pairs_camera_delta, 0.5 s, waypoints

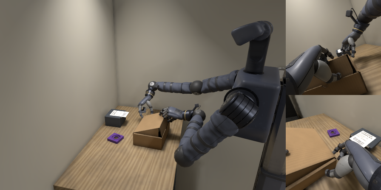R 25 137 1450, 23 96 -17, -92 16 -35, 37, tips 15 9 125, 17 79 125, 7 43 75, -10 40 66, -22 40 59. L 137 140 1343, -54 51 67, 74 66 10, 35, tips 16 -13 124, 15 -82 126, 6 -44 75, -10 -40 66, -21 -39 59. Base. Camera 1618, 0 -92 -39

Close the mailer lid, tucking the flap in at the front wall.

R: position x=+22 y=-54 z=-4 rotation rx=-0.9 ry=-0.2 rz=+14.6 grip=+2 thumb thumb_x=+0 thumb_y=+0 thumb_z=+0 index index_x=-1 index_y=+5 index_z=+1 middle middle_x=+0 middle_y=+0 middle_z=+0 ring ring_x=+0 ring_y=+0 ring_z=-1 little little_x=+1 little_y=+0 little_z=+0 | L: position x=+12 y=+20 z=+1 rotation rx=-2.5 ry=+5.1 rz=-9.1 grip=+1 thumb thumb_x=-1 thumb_y=+1 thumb_z=+0 index index_x=+0 index_y=+0 index_z=+0 middle middle_x=+0 middle_y=+0 middle_z=+0 ring ring_x=+0 ring_y=+0 ring_z=+0 little little_x=+0 little_y=+0 little_z=-1 | base forward=+0 left=+0 turn_left=+0.0
